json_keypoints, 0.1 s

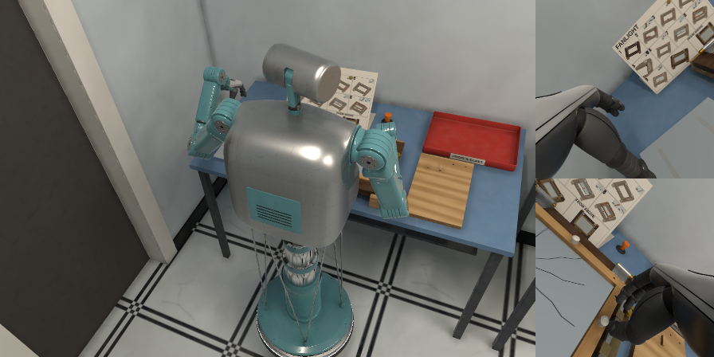R 451 -198 143, 0 0 -100, 100 1 0, 29, tips 15 25 124, 24 69 125, 6 69 125. L 401 440 285, 0 0 -100, -100 0 0, 96, tips 15 12 123, 21 -106 124, 4 -106 125. Base. Camera -904 -436 1401, 60 36 -72, 42 -90 -9
{"right": {"points": [451.5, -198.3, 263.1, 427.2, -198.3, 143.1, 475.8, -197.8, 143.1], "thumb": [15.2, 25.2, 123.9], "index": [23.8, 68.9, 125.4], "middle": [6.0, 68.6, 124.9]}, "left": {"points": [401.1, 440.0, 404.7, 343.2, 440.0, 284.7, 459.2, 440.0, 284.7], "thumb": [15.2, 12.0, 123.1], "index": [21.2, -105.7, 124.2], "middle": [4.1, -106.2, 125.3]}, "base": [0.0, 0.0, 0.000]}

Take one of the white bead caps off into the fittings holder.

{"right": {"points": [451.5, -198.3, 232.1, 427.2, -198.3, 112.1, 475.8, -197.8, 112.1], "thumb": [15.3, 24.8, 124.0], "index": [23.8, 69.1, 125.5], "middle": [6.0, 69.1, 125.1]}, "left": {"points": [401.2, 440.0, 404.9, 343.2, 439.9, 284.9, 459.2, 439.9, 284.9]}}
